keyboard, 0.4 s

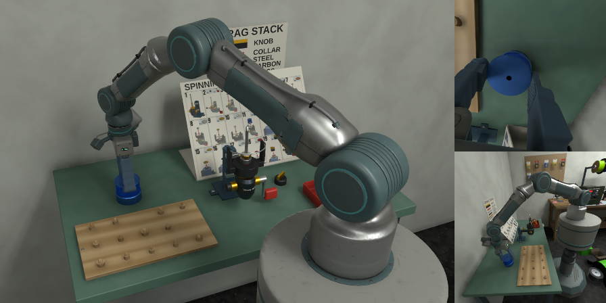R -283 781 1137, -1 100 1, -34 -1 94, 71. Base. Camera 836, 1 52 85, 100 -2 0

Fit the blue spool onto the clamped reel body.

> r13 s1 x11
